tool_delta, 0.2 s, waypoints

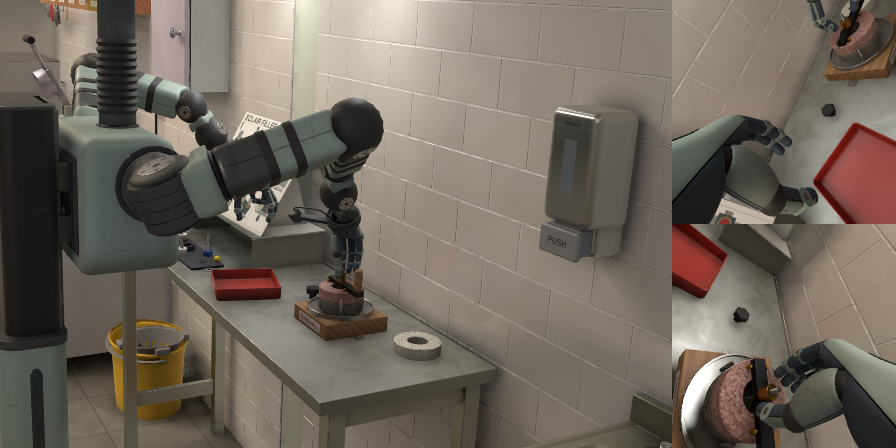R 36 529 1695, 0 100 -1, 28 1 96, 31, tips 13 18 105, 17 61 105, 4 61 105, -10 62 102. L -159 482 1910, 0 100 0, -100 0 -6, 50, tips 13 -8 104, 20 -71 105, 6 -70 105, -9 -34 55. Base. Camera 1394, 1 25 97, 100 -5 0

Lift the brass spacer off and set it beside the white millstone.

R500500509500500500499t500500500i500500500m500500500r500500500 L500500500500500500501t500500500i501500500m500500500r500500500 B500500500
